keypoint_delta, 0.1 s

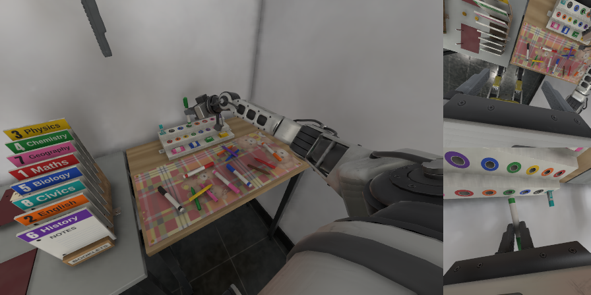R -137 324 622, -78 41 46, -50 1 -86, 13. L -220 40 241, 0 100 0, 81 0 58, 110. Base. Head -36 40. Camera 460, 0 64 77, 100 0 0

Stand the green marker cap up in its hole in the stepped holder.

R498507506496498494501498502 L500500500 B500500500 E500499
